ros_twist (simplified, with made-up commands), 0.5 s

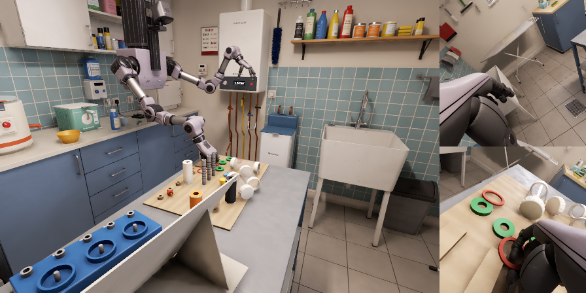R 660 -271 10, -13 10 -99, 99 1 -13, 6, tips 15 31 108, 22 62 110, 5 43 74, -11 40 66, -27 38 60. L 592 425 424, 0 0 -100, -100 0 0, 96, tips 15 12 123, 26 -105 124, 5 -106 125, -16 -106 122, -40 -102 103. Base. Camera 1195 -1240 496, -41 85 -33, 90 44 1

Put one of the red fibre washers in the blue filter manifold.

right_twist: {linear: {x: 0.000, y: 0.000, z: -0.001}, angular: {x: 0.00, y: 0.00, z: 0.00}}
right_gripper: {position: 0.000}
right_thumb: {thumb_x: 0.000, thumb_y: 0.012, thumb_z: 0.000}
right_index: {index_x: -0.001, index_y: -0.014, index_z: 0.000}
right_middle: {middle_x: 0.000, middle_y: 0.000, middle_z: 0.000}
right_ring: {ring_x: 0.000, ring_y: 0.000, ring_z: 0.000}
right_little: {little_x: 0.000, little_y: 0.000, little_z: 0.000}
left_twist: {linear: {x: 0.000, y: 0.000, z: 0.000}, angular: {x: 0.00, y: 0.00, z: 0.00}}
left_gripper: {position: 0.096}
left_thumb: {thumb_x: 0.000, thumb_y: 0.000, thumb_z: 0.000}
left_index: {index_x: 0.000, index_y: 0.000, index_z: 0.000}
left_middle: {middle_x: 0.000, middle_y: 0.000, middle_z: 0.000}
left_ring: {ring_x: 0.000, ring_y: 0.000, ring_z: 0.000}
left_little: {little_x: 0.000, little_y: 0.000, little_z: 0.000}
cmd_vel: {linear: {x: 0.000, y: 0.000}, angular: {z: 0.000}}
